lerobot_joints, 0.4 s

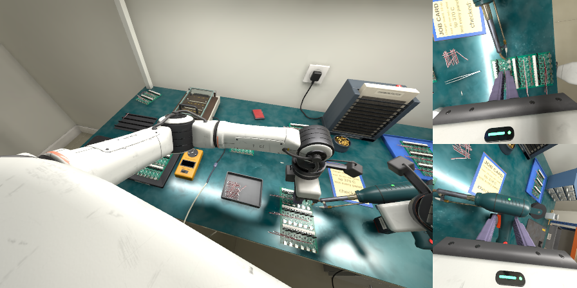R joints 110 54 -127 132 -131 87 -126, 459 -323 119, 51 -40 -76, 33 -73 60, 46. L joints 64 3 -78 85 -117 83 0, 427 -111 23, 5 -24 -97, -97 -22 1, 7. Torso joints 304. Base. Head 27 50. Camera 139 35 519, 57 29 -76, 45 -89 0
{"right_j1.pos": 110.0, "right_j2.pos": 53.6, "right_j3.pos": -126.5, "right_j4.pos": 131.7, "right_j5.pos": -130.9, "right_j6.pos": 86.8, "right_j7.pos": -126.2, "right_grip.pos": 36, "left_j1.pos": 64.1, "left_j2.pos": 3.1, "left_j3.pos": -78.3, "left_j4.pos": 84.8, "left_j5.pos": -116.6, "left_j6.pos": 82.6, "left_j7.pos": 0.2, "left_grip.pos": 5, "t1.pos": 304.2, "forward.pos": 0.0, "left.pos": 0.0, "turn_left.pos": 0.0, "pan.pos": 27.0, "tilt.pos": 49.9}

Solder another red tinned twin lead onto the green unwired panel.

{"right_j1.pos": 110.1, "right_j2.pos": 53.6, "right_j3.pos": -126.5, "right_j4.pos": 131.8, "right_j5.pos": -130.9, "right_j6.pos": 86.9, "right_j7.pos": -126.2, "right_grip.pos": 34, "left_j1.pos": 65.6, "left_j2.pos": 4.6, "left_j3.pos": -77.0, "left_j4.pos": 87.8, "left_j5.pos": -115.0, "left_j6.pos": 84.8, "left_j7.pos": 1.3, "left_grip.pos": 7, "t1.pos": 304.2, "forward.pos": -0.1, "left.pos": 0.0, "turn_left.pos": 0.0, "pan.pos": 26.8, "tilt.pos": 49.9}
